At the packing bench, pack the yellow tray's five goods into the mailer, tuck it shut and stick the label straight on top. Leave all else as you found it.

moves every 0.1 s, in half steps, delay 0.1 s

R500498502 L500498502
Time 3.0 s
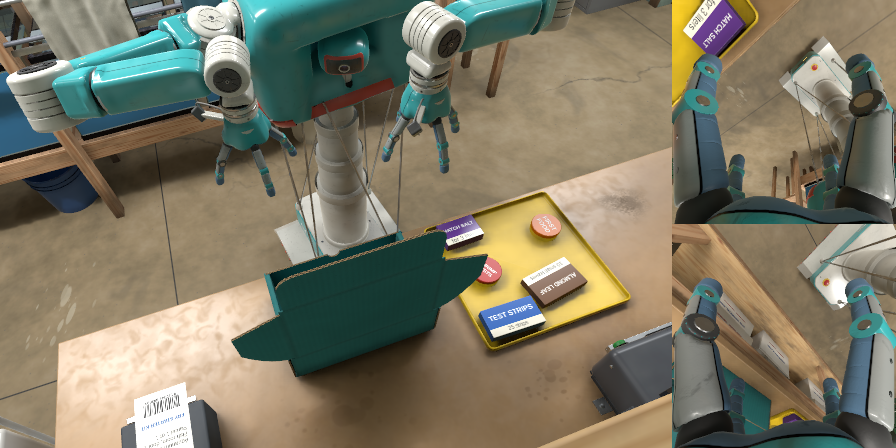C554 R455653401500600500590500544126t500427623i572500623m500572623r428500623e383606398 L531646404500600500411500455126t500573623i573500623m500427623r427500623e587606449

R500494502 L500494502
R498484502e500494498 L498482502e500482502
R498470502e500484498 L498468502e498464504
R500458502e500472498 L498458502e498456504
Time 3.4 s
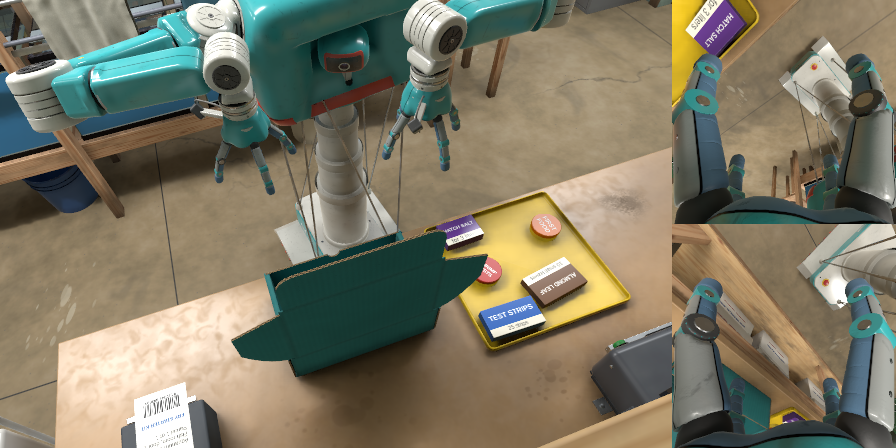C554 R455650401500600500590500544126t500427623i572500623m500572623r428500623e384604398 L531642404500600500411501455126t500573623i573500623m500427623r427500623e587602449

R500448502e502466498 L500450502e498452504
R500442502e502462500 L500442502e498444504
R498454502e500466500 L500452502e498452504
R498460502e500468500 L500460502e498460502
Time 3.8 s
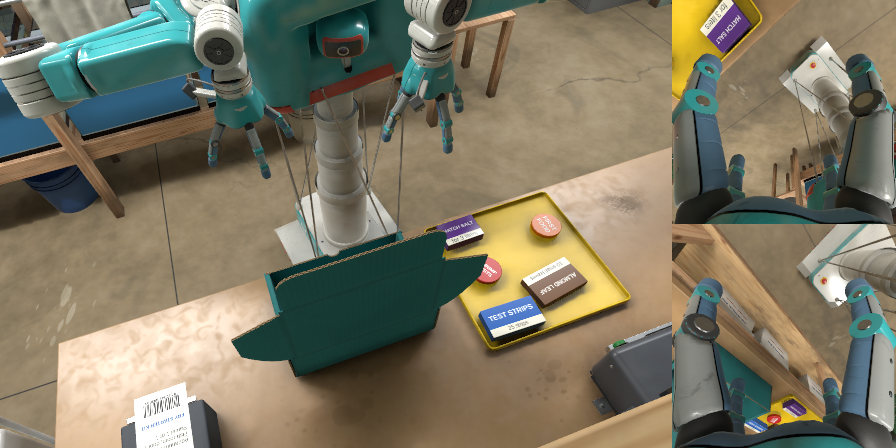C554 R455640401500600500590500544126t500427623i572500623m500572623r428500623e384598398 L531633405500600500411500455126t500573623i573500623m500427623r427500623e587593450

R500462500e500468500 L500464500e498464502
R500466500e500472500 L498466500e498468502
R500466502e500474498 L498466502e500468502
R500462502e500470498 L498462502e500462502
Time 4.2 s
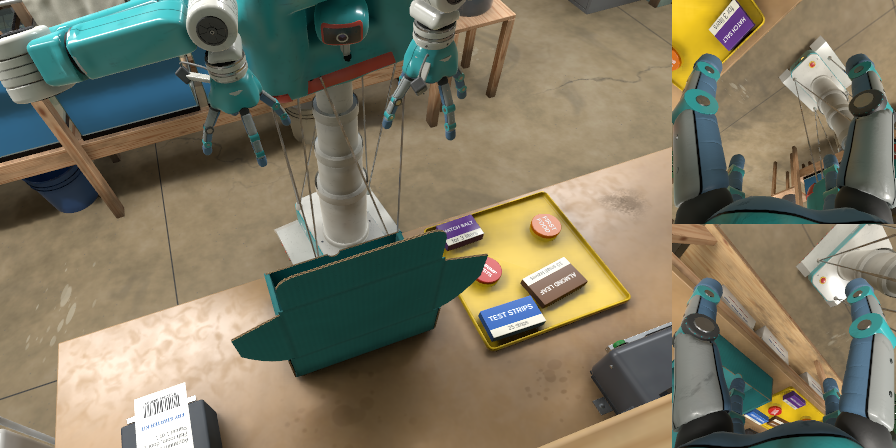C554 R455633401499600501590500544126t500427623i572500623m500572623r428500623e384591398 L531626404500600501411500455126t500573623i573500623m500427623r427500623e586585451

R500460502e500466500 L500460502e500460502
R500462502e500468500 L500462502e500462502
R498464502e500470500 L500462502e500464502
R498466502e500470500 L500464502e500466500
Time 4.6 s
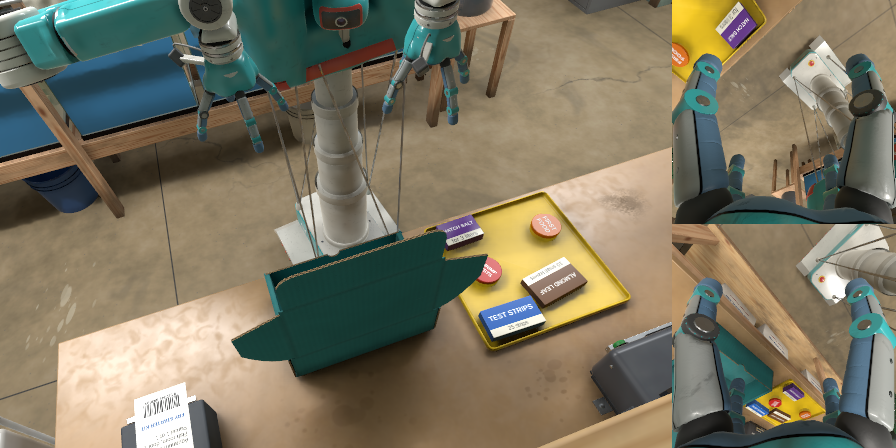C554 R455624401500600500590500544126t500427623i572500623m500572623r428500623e384583398 L531617404500600500411501455126t500573623i573500623m500427623r427500623e586575451

R500462502e500468498 L500462502e500462500
R500462502e500466498 L498464502e500460500
R500472502e500474500 L498474502e502466500
R500486502 L498486502
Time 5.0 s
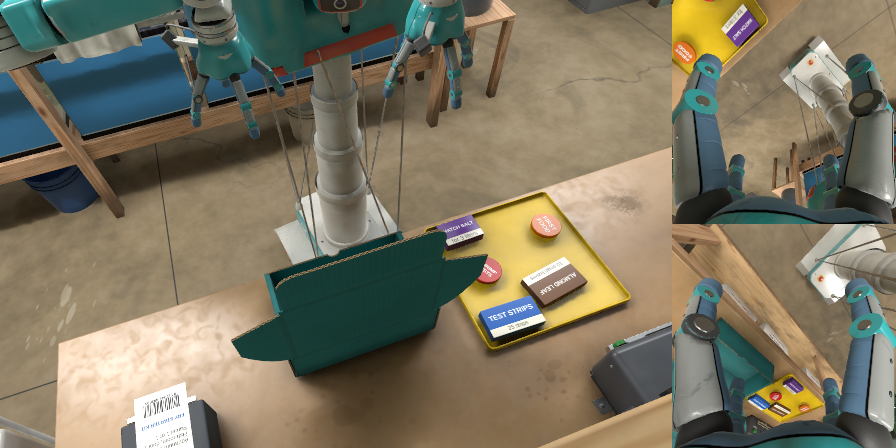C554 R455617401499600500590500544126t500427623i572500623m500572623r428500623e384577398 L531610404500600501411501455126t500573623i573500623m500427623r427500623e586568451

hold
hold
hold
L500496502
hold
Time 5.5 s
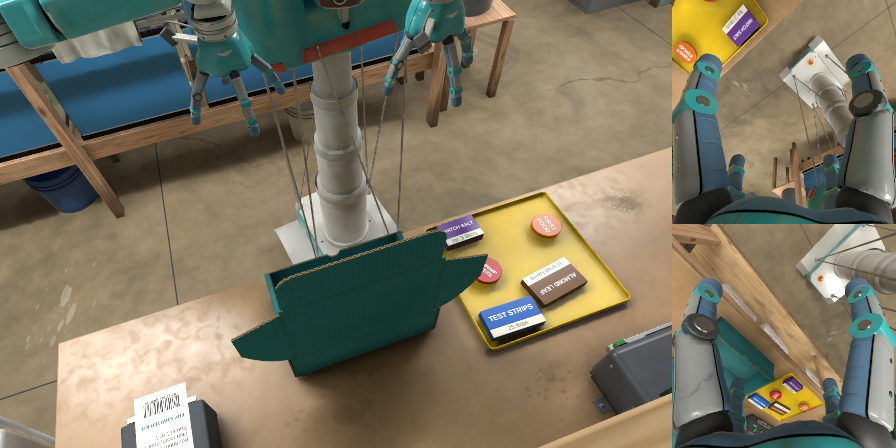C554 R455617401499600500590500544126t500427623i572500623m500572623r428500623e385576397 L531610404500600501411501455126t500573623i573500623m500427623r427500623e586566451

B500500494
B500500481
L498496502 B500500464
R494496504 B500499451
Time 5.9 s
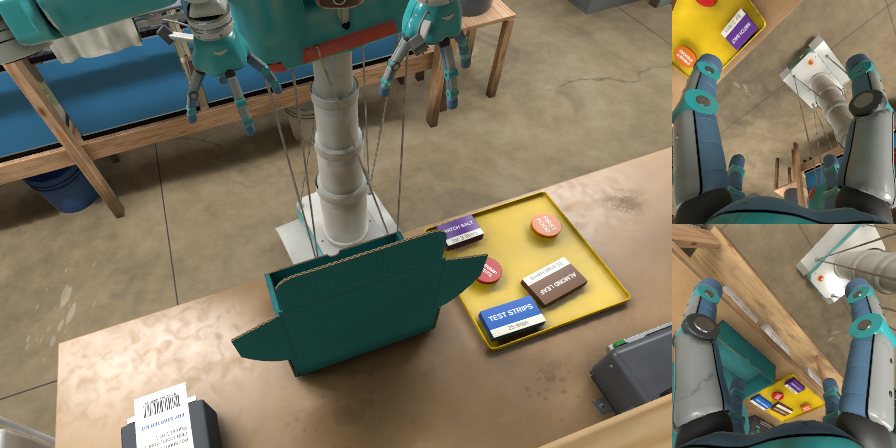C554 R453617402499600501591500541126t500427623i572500623m500572623r428500623e383576400 L528610403500600501409500458126t500573623i573500623m500427623r427500623e586566449

L496496502 B500497441
L498498498 B500495434
B501494429
R498498502 B501492431
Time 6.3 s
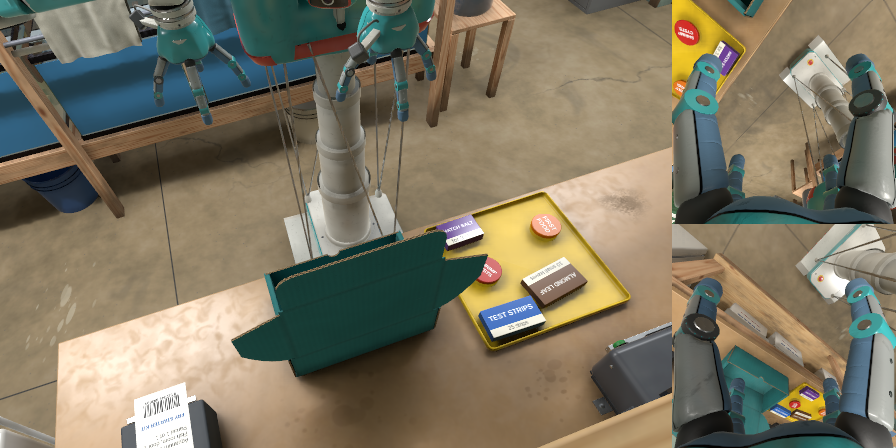C554 R437616411500600501597500524126t500427623i572500623m500572623r428500623e369576420 L511610398500600500403500475126t500573623i573500623m500427623r427500623e577566434

B500489438
R500498500 B500487446
B500485456
B500483470
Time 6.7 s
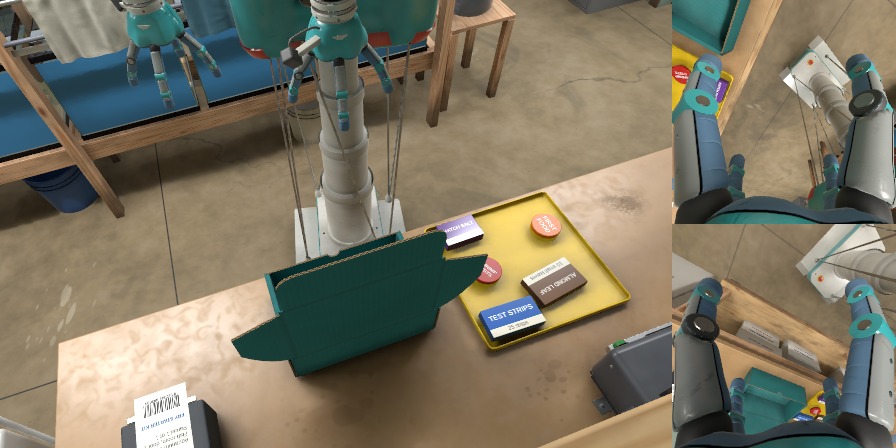C554 R423616422500600500600500506126t500427623i572500623m500572623r428500623e358575445 L495609396501600500400501493126t500573623i573500623m500427623r427500623e565566419

R502498499 B501482483
B507481491
B520480498
R498498496 L497498499 B536480512
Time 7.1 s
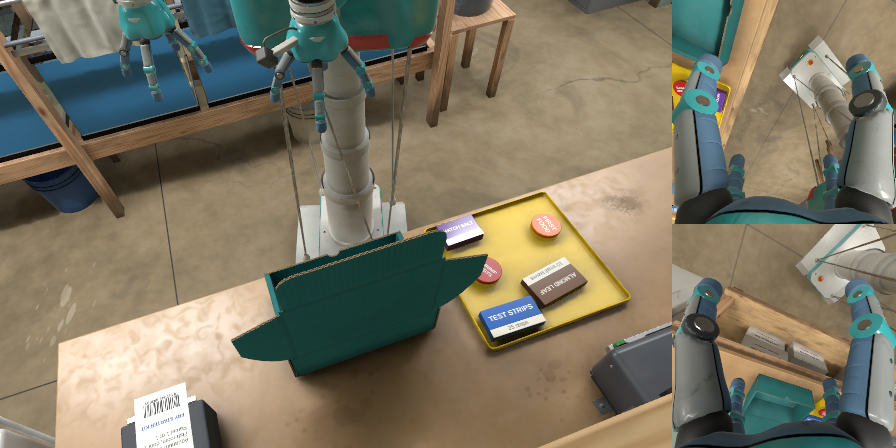C554 R418616427500600500600500498126t500427623i572500623m500572623r428500623e354575455 L487609395501600500400501501126t500573623i573500623m500427623r427500623e558566409

L502504486 B548482522
B556483523
B560484523
L497494508 B558485523
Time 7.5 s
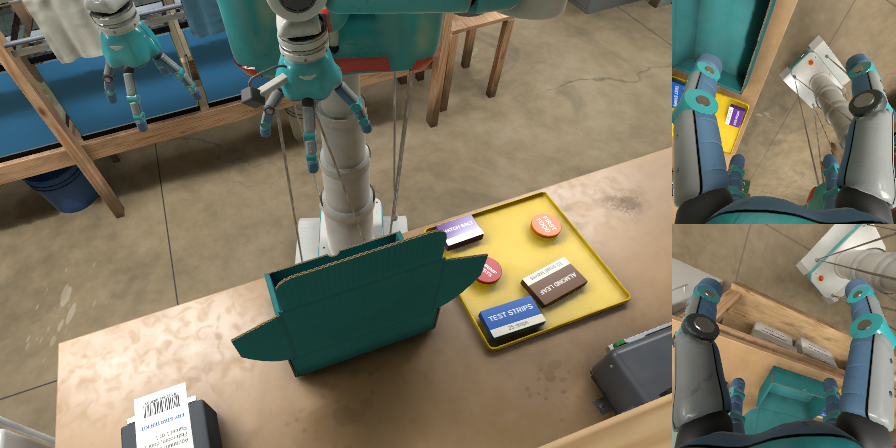C554 R418616403500600501600500498126t500427623i572500623m500572623r428500623e354576433 L487610371500600500400500501126t500573623i573500623m500427623r427500623e557566388

B552486523
B542486523
B528486523
hold
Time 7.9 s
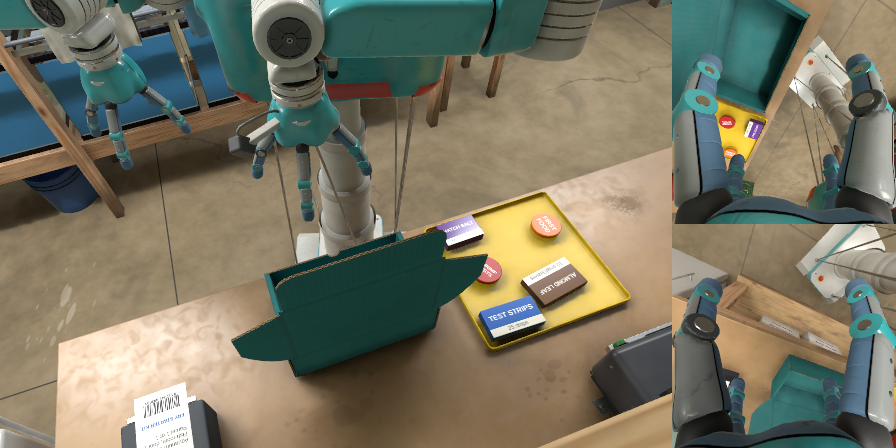C554 R418617386500600501600500498126t500427623i572500623m500572623r428500623e353576417 L487610354501600501400501501126t500573623i573500623m500427623r427500623e557566372

hold
R503496507
hold
hold
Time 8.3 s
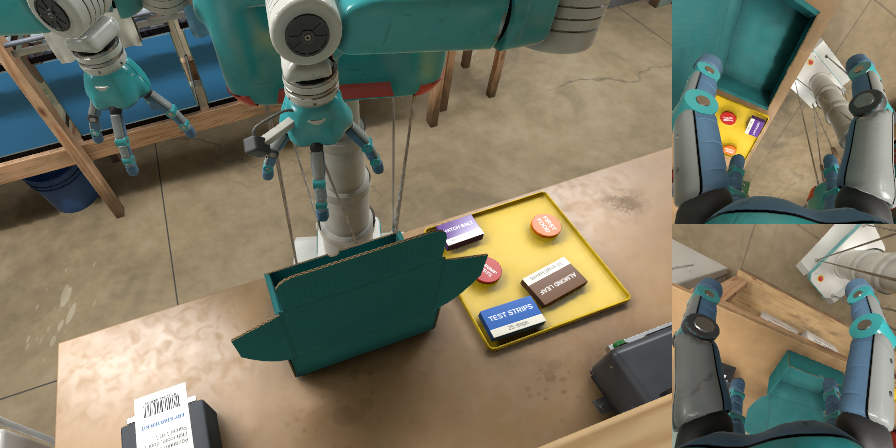C554 R420616384500600501600500502126t500427623i572500623m500572623r428500623e354576411 L490609355500600500400500498126t500573623i573500623m500427623r427500623e560566374

hold
hold
hold
hold
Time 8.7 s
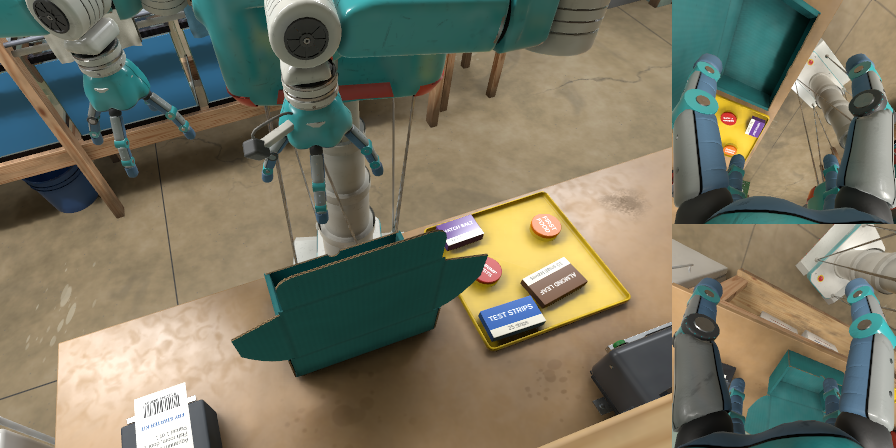C554 R420616384500600501600500502126t500427623i572500623m500572623r428500623e355576411 L490610355501600500400501497126t500573623i573500623m500427623r427500623e560566374

hold
B500500500 E505501
E525507
E556516
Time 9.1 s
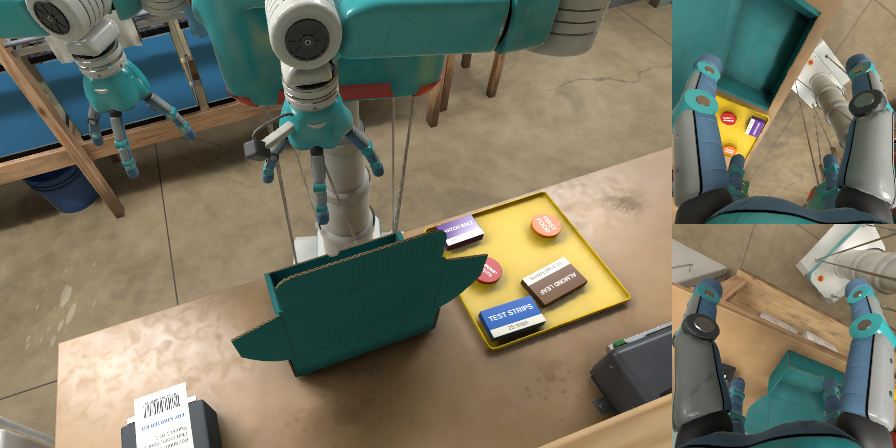C554 R420616384500600501600500502126t500427623i572500623m500572623r428500623e355576411 L490610356501600500400501497126t500573623i573500623m500427623r427500623e560566375

E591525
E618533
L500498500 E631536
R499496506 E629536
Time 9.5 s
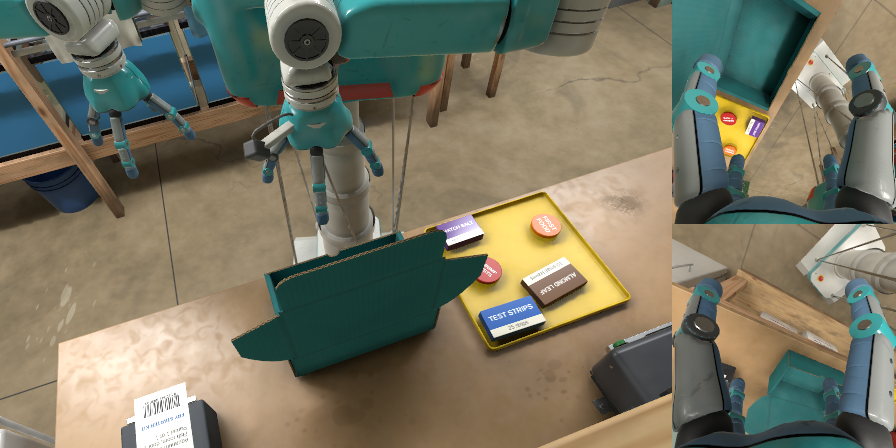C554 R420617383500600501600500502126t500427623i572500623m500572623r428500623e355576411 L490610355501600500400501497126t500573623i573500623m500427623r427500623e560566374

E610531
R500498502 E579522
hold
L499498502
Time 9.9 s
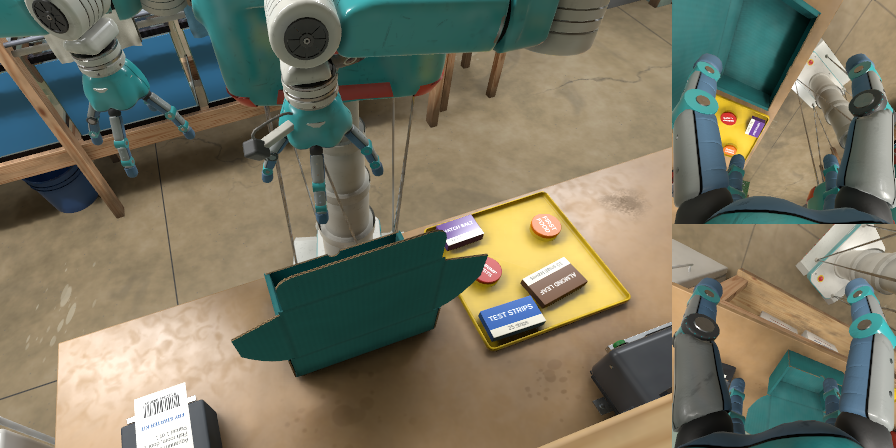C554 R420616384500600501600500502126t500427623i572500623m500572623r428500623e354576411 L490610355501600500400501497126t500573623i573500623m500427623r427500623e560566374

hold
hold
hold
hold
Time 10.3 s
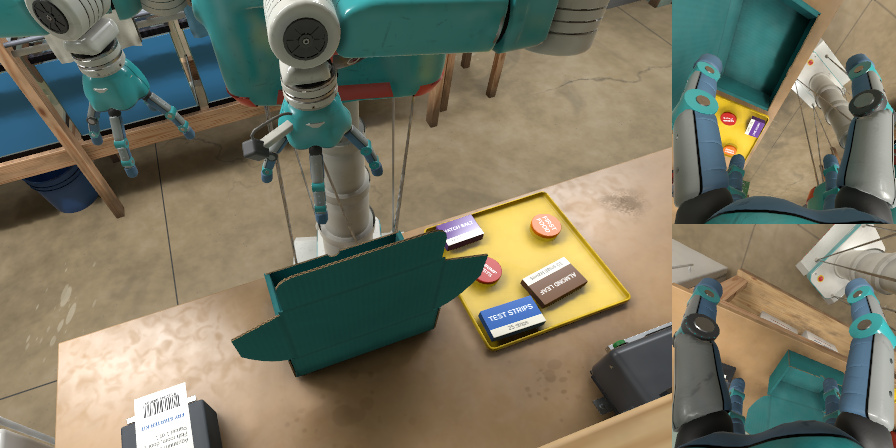C554 R420616384500600501600500502126t500427623i572500623m500572623r428500623e354576411 L490610355501600500400501497126t500573623i573500623m500427623r427500623e560566374

hold
L523510512500502500500t500492500i492500500m500508500r508500500
R502498501 L550526521500504500500t500488500i488500500m500512500r512500500
L579544526500506500500t500489500i488500500m500512500r512500500
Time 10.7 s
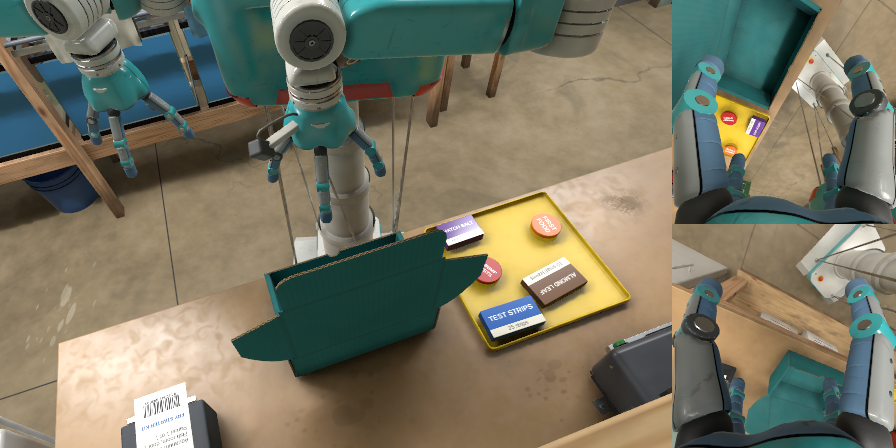C554 R420617384500600501600500502126t500427623i572500623m500572623r428500623e354576411 L495613357501600500400501499118t500566624i566500624m500434624r434500624e566568374

L594556532500508500500t500491499i489500499m500511499r511500499
L602560538500508500500t500493500i496500500m500504500r504500500
L604562542500508500500i496500500m500504500r504500500
L605562540501508498500t500496502i485500501m500515501r515500501
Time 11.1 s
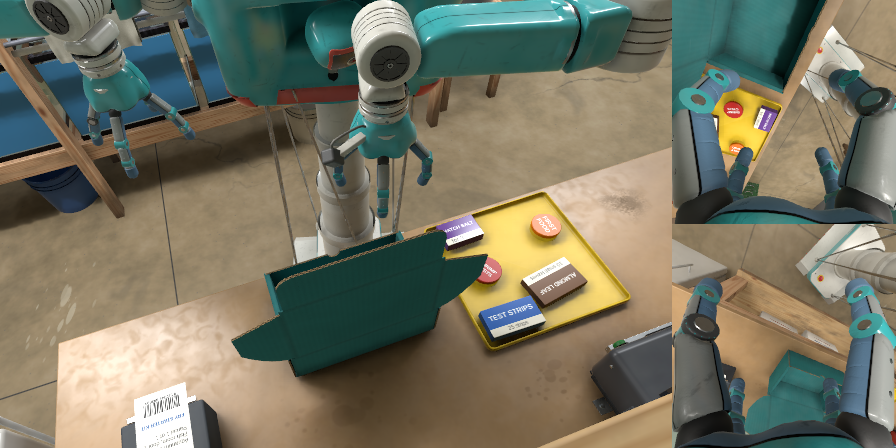C554 R420617384500600501600500502126t500427623i572500623m500572623r428500623e355576411 L513624363500600500400500504100t500557623i557500623m500443623r443500623e582574375

L604562534501510498500t500503500i498500500m500502500r502500500
L604562525500510500500t500500499i499500500m500501500r501500500
L604560512502508501500t500500499i506500499m500494499r494500499
L602558493502508501500
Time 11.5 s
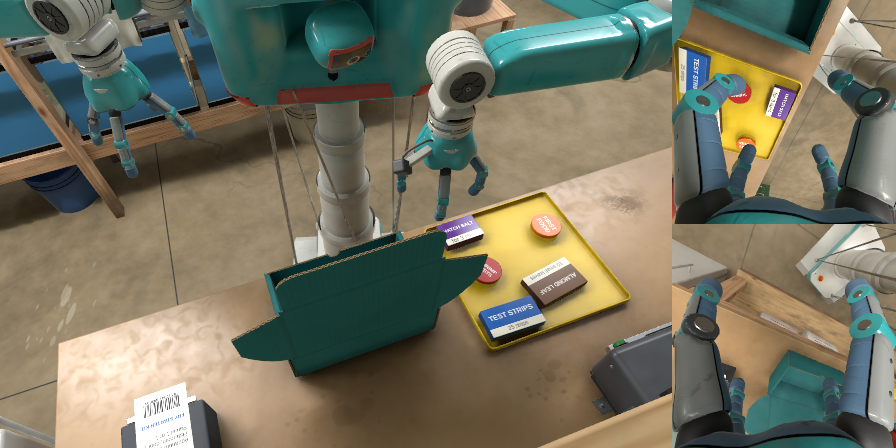C554 R420616384500600501600500502126t500427623i572500623m500572623r428500623e355576411 L539640368500600500401500512095t500556623i553500624m500447624r447500624e610583388

L598558478500510500500
L597556468498508499500i501500500m500499500r499500500
L596554461498508499500
L597554459500508500500
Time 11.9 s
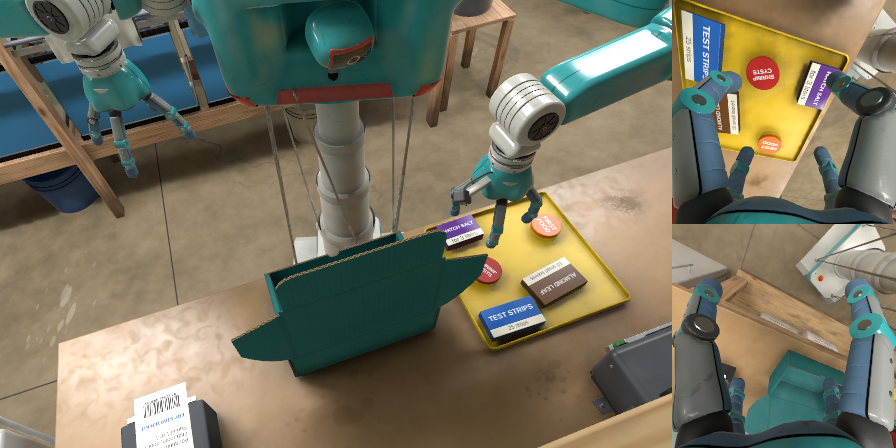C554 R420616384500600501600500502126t500427623i572500623m500572623r428500623e355576411 L560653362500600500402500518097t500555623i555500623m500445623r445500623e622587400

L596554461500508500500
L593552462498508499500e517510524
L588550464498508499500e512508517
L571540471498506499500
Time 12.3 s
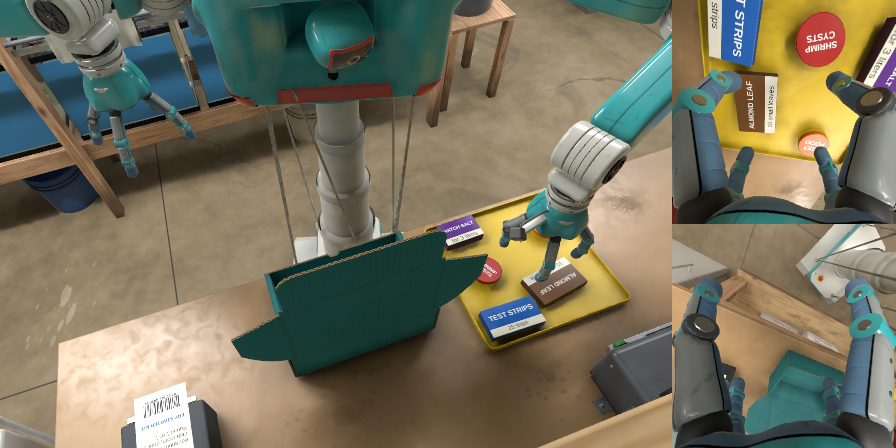C554 R420616384500600501600500502126t500427623i572500623m500572623r428500623e355576411 L581665353500600500403500524097t500555623i555500623m500445623r445500623e627589406

L548526480500506500500
L524512492
L505502498
hold
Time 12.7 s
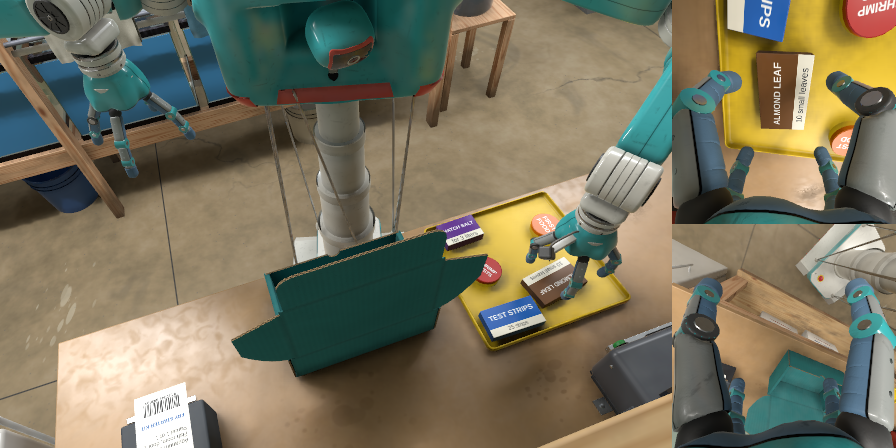C554 R420616384500600501600500502126t500427623i572500623m500572623r428500623e355576411 L587669350500600500404499526097t500555623i555500623m500445623r445500623e627591407

hold
hold
hold
L499494502
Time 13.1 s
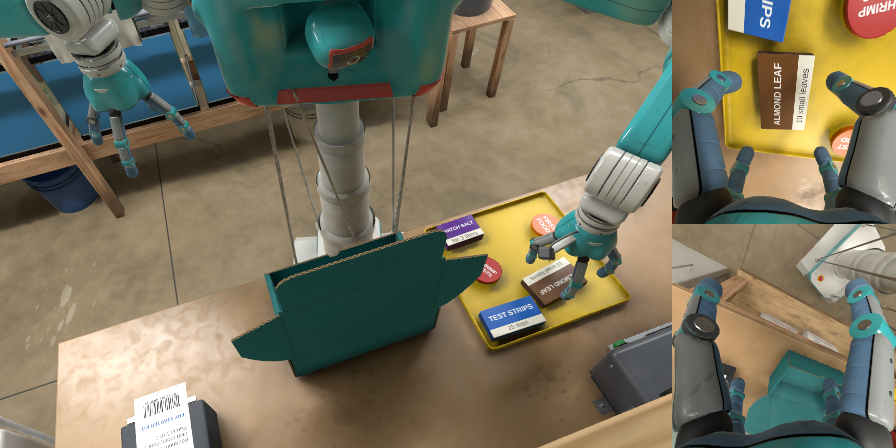C554 R420616384500600501600500502126t500427623i572500623m500572623r428500623e355576411 L587669350500600500404500526097t500555623i555500623m500445623r445500623e627591407

hold
L499494502
hold
hold
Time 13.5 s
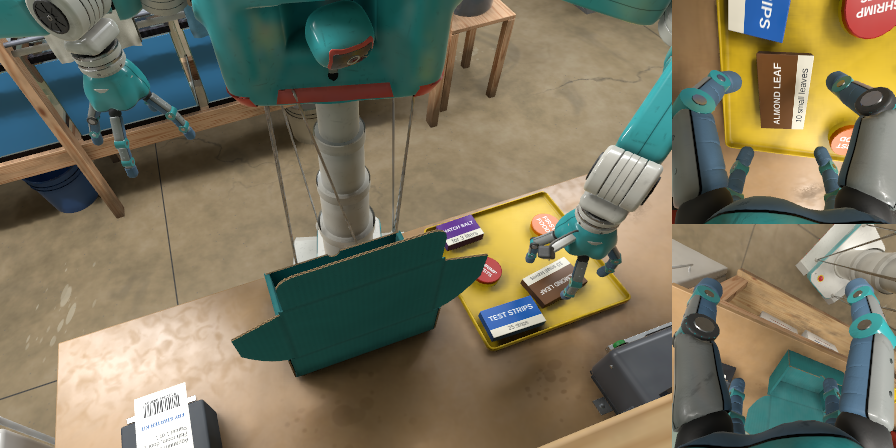C554 R420616384500600501600500502126t500427623i572500623m500572623r428500623e355576411 L587668350500600500404500526097t500555623i555500623m500445623r445500623e627591407

hold
L497514501500502500500
L494532499500506500500
L494540499500506500500
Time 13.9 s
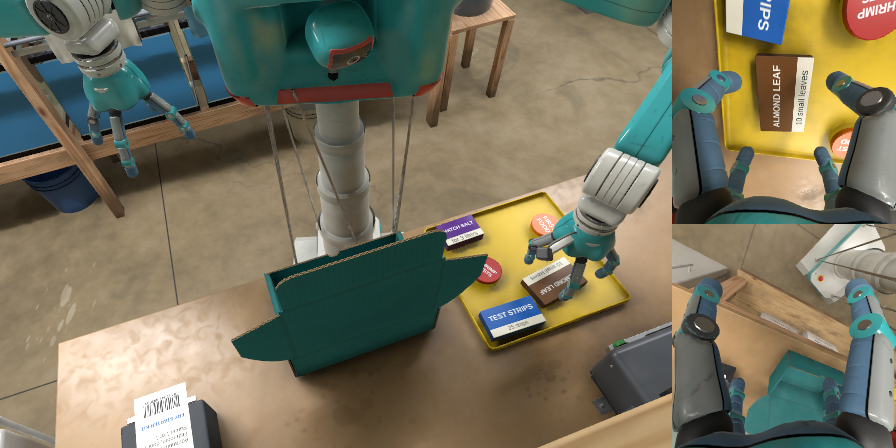C554 R420616384500600501600500502126t500427623i572500623m500572623r428500623e355576411 L586672350500600500404499528097t500555623i555500623m500445623r445500623e626593406

L496538498498504499500
L498534499
L499526502
L499516502
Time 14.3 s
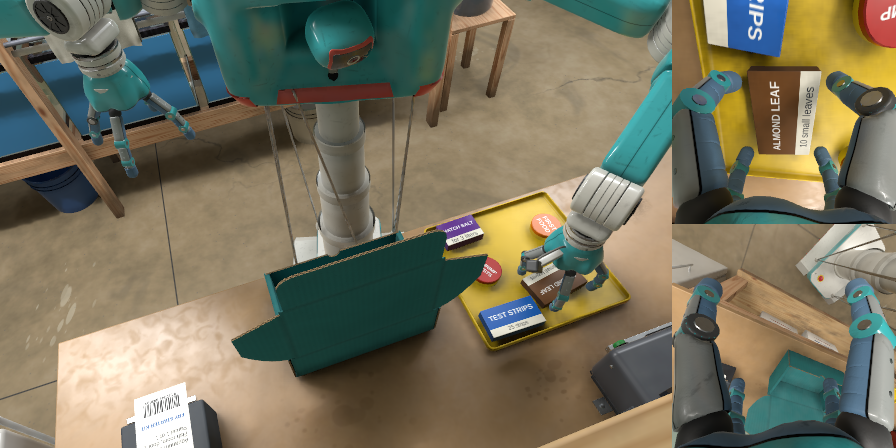C554 R420616384500600501600500502126t500427623i572500623m500572623r428500623e355576411 L586679350500600500405500530097t500555623i555500623m500445623r445500623e625596405

hold
hold
L501496503t500495500i496500500m500504500r504500500
Lt500487500i488500500m500512500r512500500
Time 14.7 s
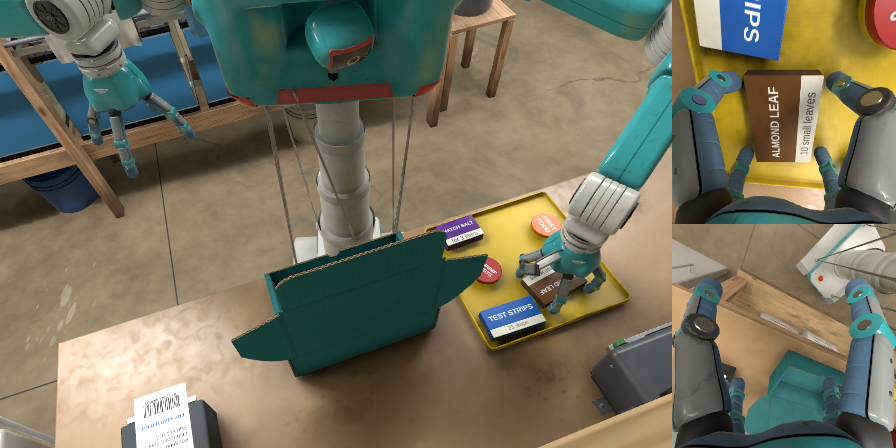C554 R420616384500600501600500502126t500427623i572500623m500572623r428500623e355576411 L586681350500600500405500530097t500555623i555500623m500445623r445500623e625598405

Lt500488500
Li490500500m500510500r510500500
Lt500505500i498500500m500502500r502500500
Lt500501500i492500500m500507500r507500500
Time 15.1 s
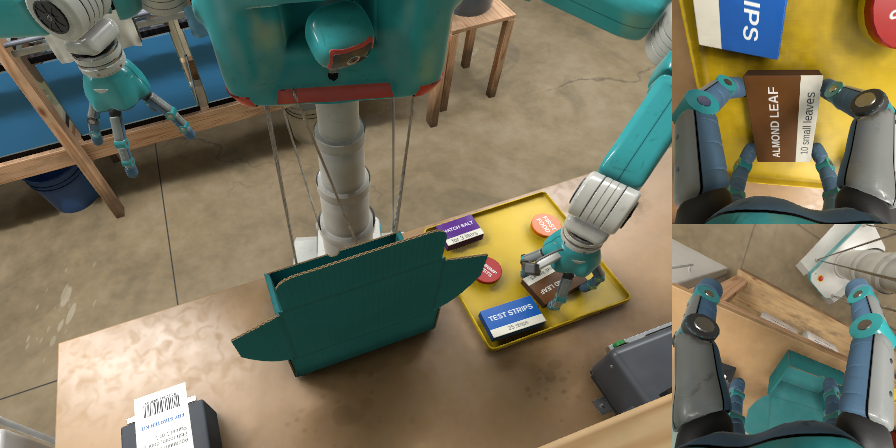C554 R420616384500600501600500502126t500427623i572500623m500572623r428500623e355576411 L586681350500600500405500530082t500548624i549500623m500452623r452500623e625597405

Lt500496500i487500499m500513499r512500499
Lt500492500i486500499r513500499
Li489500499r513500499
Lt500493499
Li490501499m500512499r513501499
Li490501499r513501499
Li490501499r513501499
Li490501499r513501499
Li490502499r513502499
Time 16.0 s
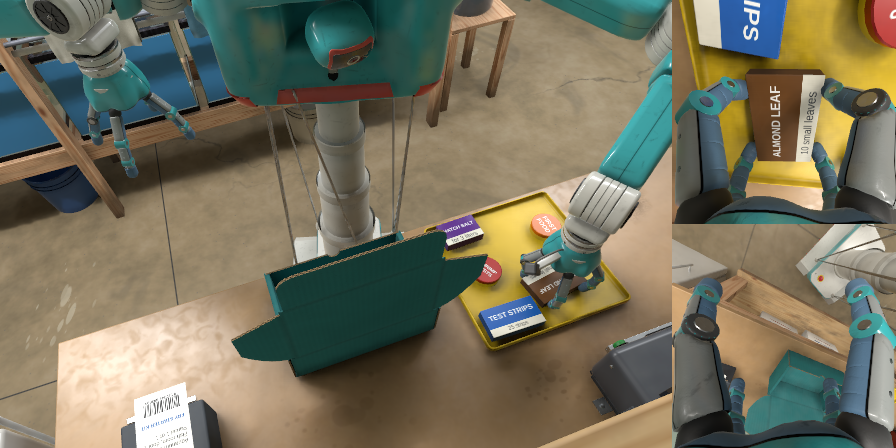C554 R420616384500600501600500502126t500427623i572500623m500572623r428500623e355576411 L586681350500600500405500530081t500548623i546500623m500454623r453500623e625597405

Li490502499r513502499
Li490502499m499512499r513502499
L499494502i490502499m499512499r513502499
L495472502500502500500i490502499m499512499r513502499
L485446504500506500500i490502499m499512499r513502499
L462432510500522500500i490503499m499512499r513503499
